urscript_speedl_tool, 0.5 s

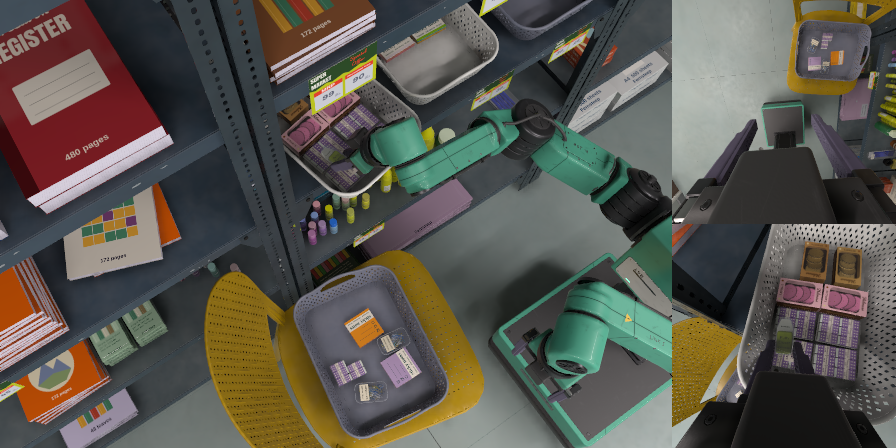R -22 1163 596, -43 86 29, 63 4 78, 26. L 293 1133 185, 0 100 0, -55 0 83, 80. Camera 2200, -3 93 37, 100 3 0

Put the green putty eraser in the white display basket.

speedl(in_tool([0.012, 0.041, 0.082, -0.16, -0.09, 0.12]), a=5) # right
rq_move(198) # right
speedl(in_tool([0.000, 0.000, 0.000, 0.00, 0.00, 0.00]), a=5) # left
rq_move(0) # left
